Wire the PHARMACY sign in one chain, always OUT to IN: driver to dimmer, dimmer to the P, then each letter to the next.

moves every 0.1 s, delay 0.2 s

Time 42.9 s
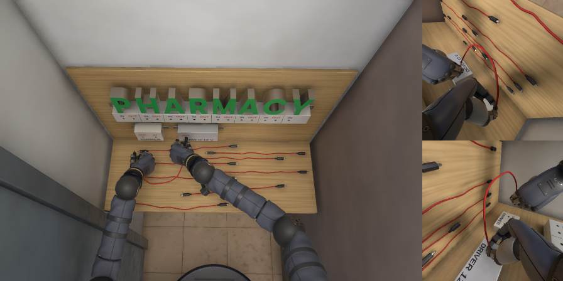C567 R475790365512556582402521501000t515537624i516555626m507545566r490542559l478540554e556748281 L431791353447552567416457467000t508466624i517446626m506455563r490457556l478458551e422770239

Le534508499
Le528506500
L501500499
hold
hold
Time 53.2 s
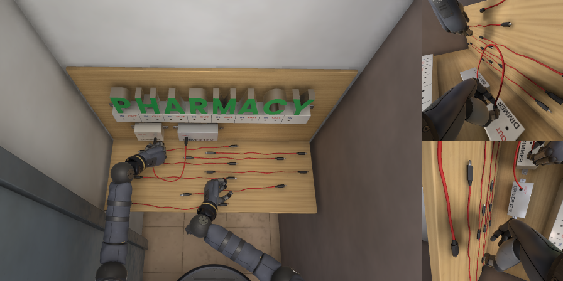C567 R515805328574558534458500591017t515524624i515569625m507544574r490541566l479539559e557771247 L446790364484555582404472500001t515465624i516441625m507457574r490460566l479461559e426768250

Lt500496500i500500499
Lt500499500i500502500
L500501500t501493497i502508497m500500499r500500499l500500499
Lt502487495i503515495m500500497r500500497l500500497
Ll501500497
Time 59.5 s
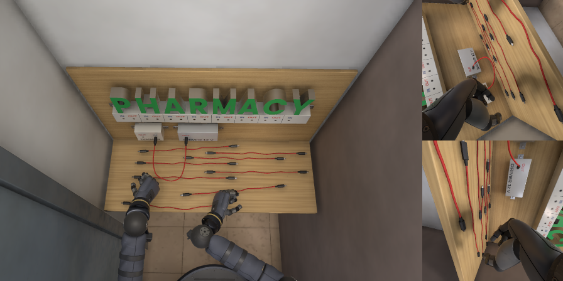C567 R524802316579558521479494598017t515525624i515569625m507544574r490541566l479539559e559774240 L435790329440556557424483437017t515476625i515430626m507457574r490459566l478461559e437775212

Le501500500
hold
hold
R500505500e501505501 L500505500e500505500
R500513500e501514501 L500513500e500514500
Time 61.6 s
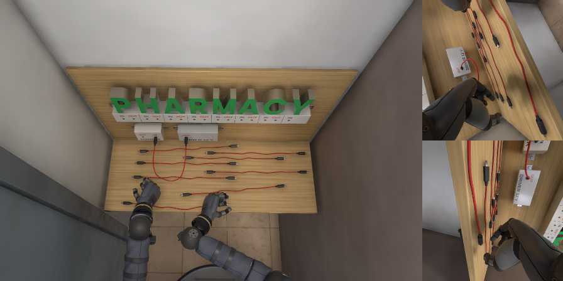C567 R512813316579557521479494598017t515525624i515569625m507544574r490541566l479539559e550783248 L435803328439556556425483436017t515476625i515430626m507457574r490459566l478461559e438788212

hold
R500500500500500500500
hold
R500501500t500503500i500496500
R499506500t500504500i500495500e501498505
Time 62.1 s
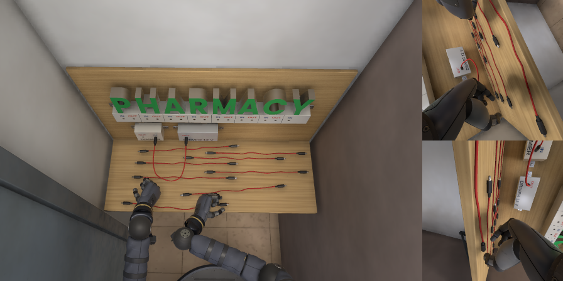C567 R509815316579557520479494598017t515525624i515569625m507544574r490541566l479539559e549782250 L435802328439556556425483436017t515476625i515430626m507457574r490459566l478461559e438788212

R499511500t500504500i500495500e502496509
R500511501t500504500i500495500e502497508
R501509501t500503500i500495500e502498505
R501505500t500503500i501495500e502499503
Rt502504500i501494500
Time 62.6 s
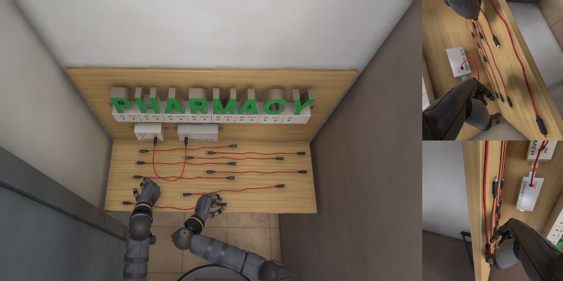C567 R508819316579557521479494598009t515529624i515563626m507544574r490541566l479539559e549781253 L435803328439556556425483436017t515476625i515430626m507457574r490459566l478461559e438788212

Ri500494500
R501502500t502504500i501493499
Rt502505500i501492499
Ri501492499
R501502499499499500500t502501500i501493499
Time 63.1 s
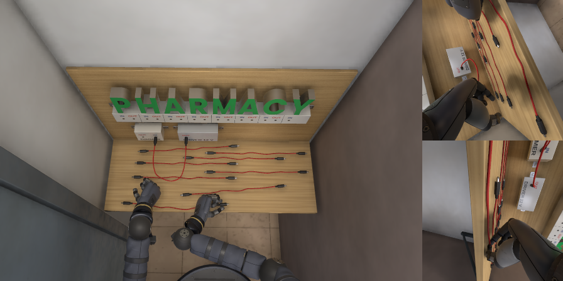C567 R508819316579557521479493598004t513532624i516559626m507544574r490541566l479539559e549781253 L435802328439556556425483436017t515476625i515430626m507457574r490459566l478461559e438788212

Rt502505498i501492497
Rt503510497i502488495m500500497r500500497l500500497
Rt503514496i503485494l501500497
Rm500500497r500500497
Ri503485494m500500497r500500497l501501497
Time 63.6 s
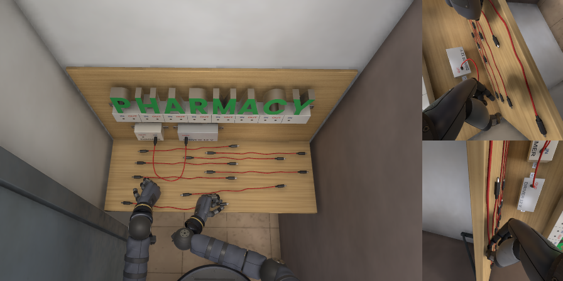C567 R508819316579557521478494597001t514534624i516557626m507544572r490541564l479539558e550781253 L435802328439556556425483436017t515476625i515430626m507457574r490459566l478461559e438788212

R501501499t502514495i503482493m500500497 L500500499
R501495499499499501500t502517494i503480492m500500497r500500497e506498505 L500497492500497501500e501499494
R501488499498497503500i503479492m500500497r500500497l500500498e512496511 L499494483499492502500e503498488
R501486500496493506500t502516495i503483493m500500497l500500498e520497509 L497492474499487502500e505498483
R502490499494490508500t502510497i501489496m500500497r500501497l500500498e525500503 L495493470500484502500e506497480
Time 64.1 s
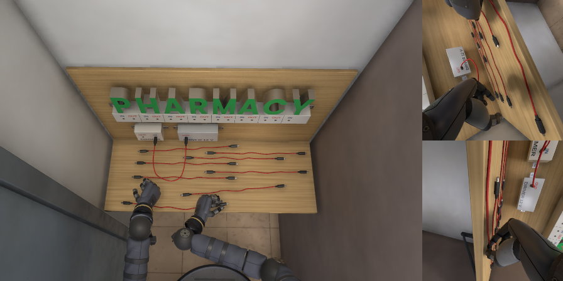C567 R508818316578558522477494597000t514535624i516556626m507544568r490540560l479540554e552780256 L434802326437555554427482434017t515476625i515430626m507457574r490459566l478461559e438788209

R502491499494489508500t505508498i496492497m500500497l500501498 L491496472501482501500e505497482
R501492499494489508500m500501498 L487501478502481500500e502498487
R501495500495491506500m500501498r499501499 L485507486503481499500e499498493
R501497500497494504500l500501499 L484511492504481499500e496499498
R500498500 L486514498506482498500e495500504
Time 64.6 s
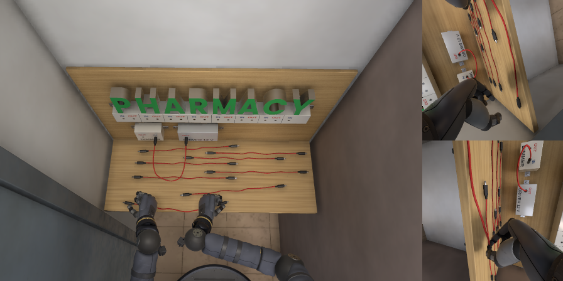C567 R509813316565571528460500592002t515534624i516556626m507544564r490541557l479541551e565780256 L429800312423554533451482414017t515476625i515430626m507457574r490459566l478461559e439787201

R500499500499499501500 L488516503507483498500e495502509
L491517507508483498500e496503515
L494517510508483497500e496503519
Rt500510497r500501499 L496516512508485497500e497503521
L498515513508488498500e499502520
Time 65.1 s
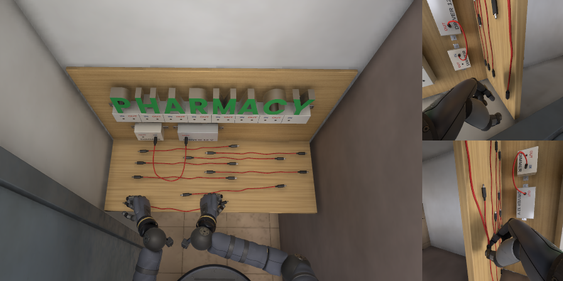C567 R509812316562573529456501590002t515533624i516556626m507545563r490542556l478542551e566780256 L423808312417555513482495402017t515476625i515430626m507457574r490459566l478461559e437787207

L500511510506491499500e499501516
L500507506504494499500e499501512
L500504503502497499500e499501506
hold
hold
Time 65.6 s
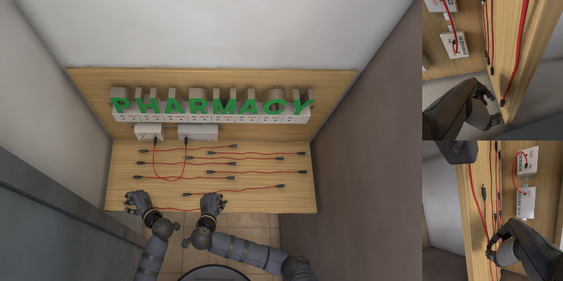C567 R509812316562573529457501590002t514534624i516556626m507545563r490543556l478542551e566780256 L422815316418557504500506400017t515476625i515430626m507457574r490459566l478461559e436788215

hold
L501506499500504500500t500494500i500507500e488497497
L503512499500509500500e481496494
L502512499500510500500i500507500e483496492
L501509499500508500500t500495500i501508500e488497493
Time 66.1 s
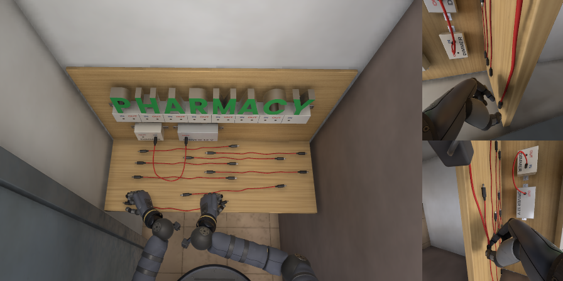C567 R509812316562573529457501590002t514534624i516556626m507545563r490543556l478542551e566780256 L422817317418557509494506400011t515472625i515435626m507457574r490459566l478461559e432787213

Lt500496500i501507500
Lt502495500i501508499
Lt502494500i501509499
Lt502494500i501509499
Lt502498499i501506498
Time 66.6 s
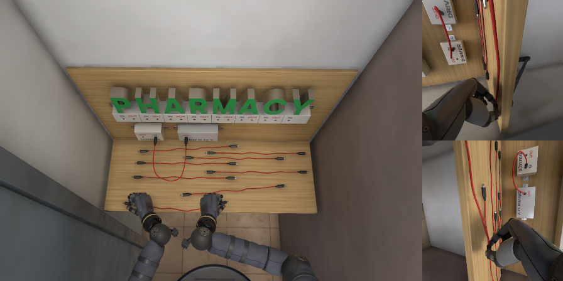C567 R509812316562573529457501590002t514534624i516556626m507545563r490543556l478542551e566780256 L423819317419556515487507401003t513467625i516442627m507457574r490459566l478461559e429787212

Lt503493498i502509497m500500499r500500499l501500499
Lt503488496i502513495m500500497r500500497l501500497
Lt504484495i503513495
Lt504483495i502512495m500500497r500500497
Lt504485495i502511495m500500497r500500497l501499498
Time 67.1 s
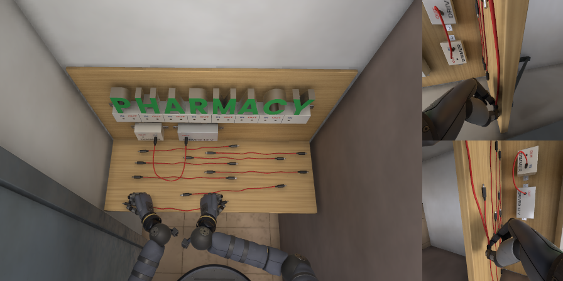C567 R509812316562573529457501590002t514534624i516556626m507545563r490543556l478542551e566780256 L423819317419556515487507401001t513468625i516446626m507457572r490459563l479461557e429787212

Lt503485495i501511495m500500497l501499498
Rt500509497 Le507501497
Li502511495m500500497r500499497l500500498e513502495
hold
hold
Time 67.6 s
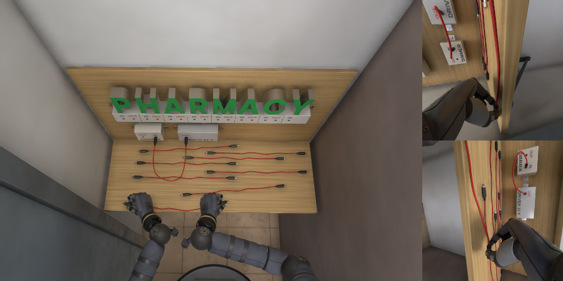C567 R509812316562573529457501590002t514534624i516556626m507545563r490543556l478542551e566780256 L423819317419557515487507401001t513468625i516446626m507457568r490459560l479460554e432787211

Li502511495m500500497r500499497l500499498
hold
hold
L501495496498500500500t505480494i503513494m500499499r500499499l500499499
L503487496497500500500t505478493i503515493
L501481508493500500500t504480494i502513494m500499499e496501518
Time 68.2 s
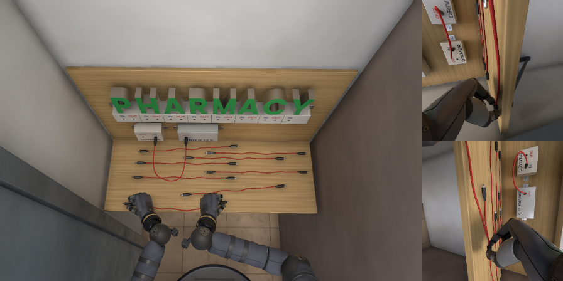C567 R509812316562573529457501590002t513534624i516556626m507545563r490543556l478542551e566780256 L423819317419557515487506401001t513468625i516447626m507457564r490458556l478459552e432787210

L499479522487500502500t502488497i500510496m500499499e497502538
R497499503501499500500 L499477532484503503500t502490497
R495498506 L503476534485506504500t502492497i501510496
R493496507501498499500 L509470530488510504500t502490497i502511496
R491495507501497499500 L514465524491514504500t502488496i502513495
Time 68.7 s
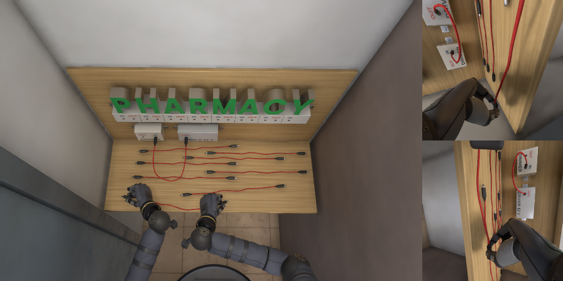C567 R508812317561573530456500590002t513534624i516556626m507545563r490543556l478542551e566779257 L423808325417556506484486402001t514466625i516444626m507455563r490457556l478458551e432787228

R488493509502496499500 L517462519493516505500t502485495i502514495
R486492511503495499500 L519462516494517505500t502483494i503516494
R485491513503495499500 L519463515495517505500t502486495i502514495
R485490513504495499500 L519463514496517505500t501491498i501509497
R484488513505494499500 L520464513496517504500
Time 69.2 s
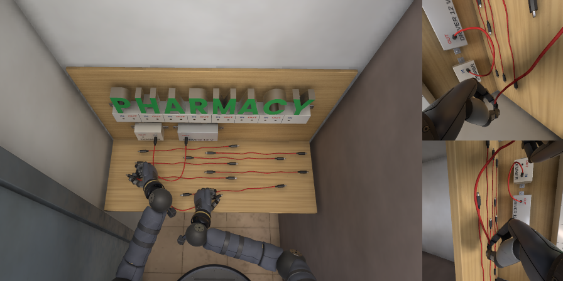C567 R502809322561570537450498586002t513534624i516556626m507545563r490543556l478542551e561777261 L431789338416549521461469413001t514465624i516444626m507455563r490457556l478458551e430783244

R484487512505494499500 L519466512496517504500i502510497
R485486513505495499500 L517470512496517503500t502489497
R485487512506495500500 L514475511497517503500
R487488511506495501500 L510482509498515502500t502488496i502513495
R489490509505496501500 L507488507498513501500t501490497i501511496
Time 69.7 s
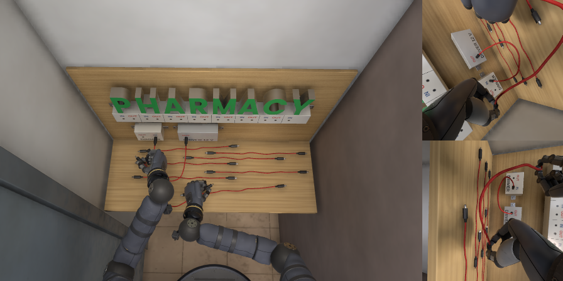C567 R493802330558565549442492581002t513534624i516556626m507545563r490543556l478542551e557774266 L442771346422545544439460432002t514466625i516444626m507455563r490457556l478458551e427778256

R492493506504497500500 L504492505499510501500t501491497i501510496
R495495504 L502494503499506501500t501490497i501509497
R498497502501499500500 L501497501499503500500
hold
hold
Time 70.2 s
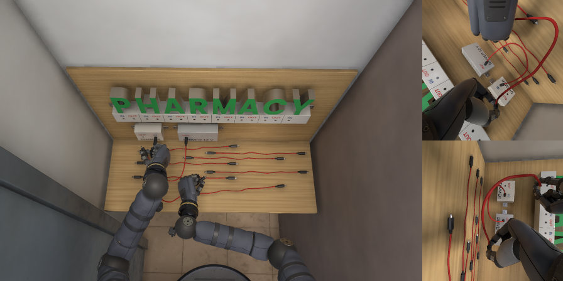C567 R488797334555562556437486576002t513534624i516556626m507545563r490543556l478542551e555773268 L445766349430545556428456446002t514466624i516444626m507455563r490457556l478458551e424775259

hold
Le505503498
Le518508495
L501500500e529512493
Le533512492
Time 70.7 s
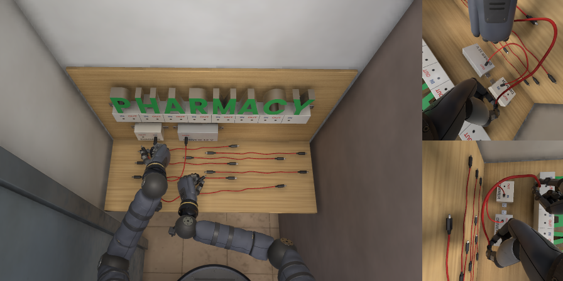C567 R488797334554562557437485576002t513534624i516556626m507545563r490543556l478542551e555773267 L445766349431545556428456446002t514466624i516444626m507455563r490457556l478458551e428777258

Le534510492
R500500500 Le530507494
L500500500
hold
hold
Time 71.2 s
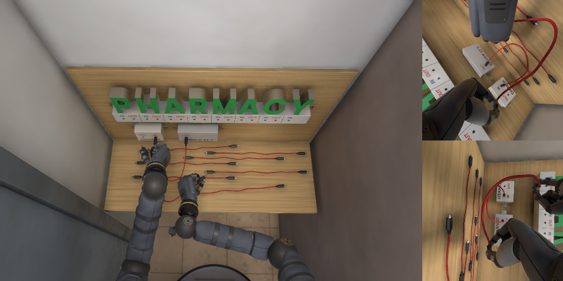C567 R488797334554562557437485576002t513534624i516556626m507545563r490543556l478542551e555773267 L445766349431545556428456446002t514466624i516444626m507455563r490457556l478458551e443781255

R498498502501500500500e499497504 L500499501501503500500
R496496503502499501500 L500497502501506500500e486498501
R493494505503498501500 L500498503500509500500e476495503
R491493507504497501500 L499501504499511500500e469493503
R490492508504497501500t502509498e497492510 L496509504498514499500e464494497
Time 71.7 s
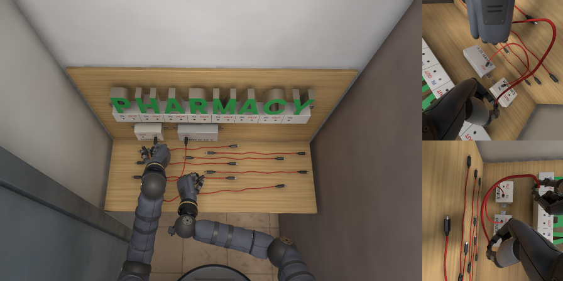C567 R487796335553561558436483575002t513534624i516556626m507545563r490543556l478542551e555772269 L445765350434544561425456450002t514466624i516444626m507455563r490457556l478458551e437780255

R491492508504497501500e498487515 L493517504498516498500e467496490
R492493507504498501500e499488514 L490522503498516497500t501489497i502511497e474499484
R494495505503498501500e499491510 L489523502499513497500t501490497i502510497
R496497503e499493508 L491519501500509498500
R498498502501499500500e500493507 L494513500500506499500
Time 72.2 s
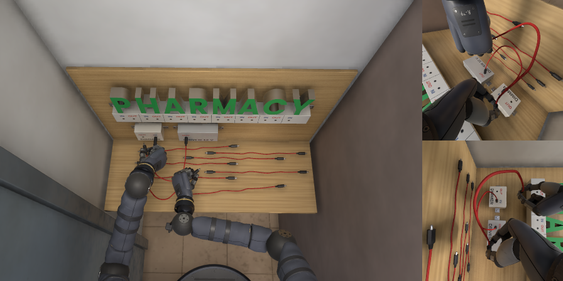C567 R482792339550557565433477571002t514533624i516555626m507545563r490543556l478542551e554766275 L443773352453548574414457473001t514466624i516444626m507455563r490457556l478458551e422779250

R499499501 L498507500500504499500
hold
hold
hold
Le506502500
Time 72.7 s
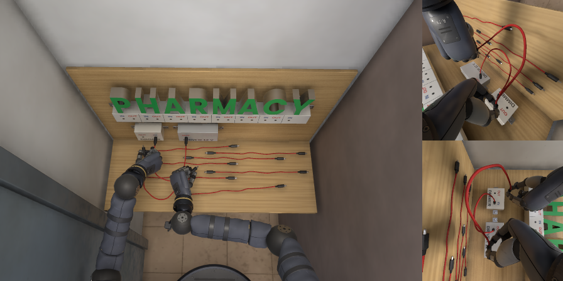C567 R481792340549557567432476570002t514533624i516555626m507545563r490543556l478542551e554765277 L441778353461549578411459481001t514466624i517444626m507455563r490457556l478458551e419779247

Le518507500
Le528510500
Le532509500
Le531507501
hold
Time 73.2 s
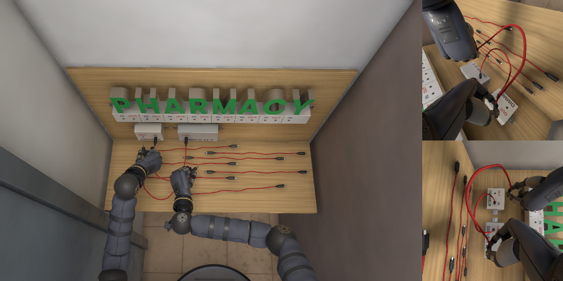C567 R481792340549557567432476570002t514533624i516555626m507545563r490543556l478542551e554765277 L441778353461549578411459481001t514466624i517444626m507455563r490457556l478458551e429782247

Le508502501
hold
hold
hold
R500499501501500500500 L499505500499502499500
